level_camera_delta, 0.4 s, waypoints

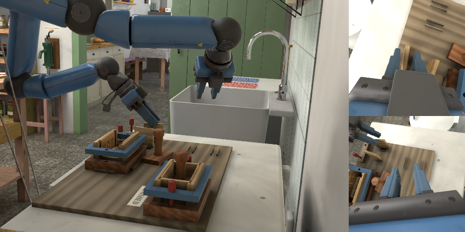R 95 189 1094, -10 74 67, 99 0 15, 30. L -54 319 1272, 68 73 -7, -10 0 -100, 28. Base. Camera 397, 1 23 97, 100 -4 0

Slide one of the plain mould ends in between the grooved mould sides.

L500500500500500500472 B500500500
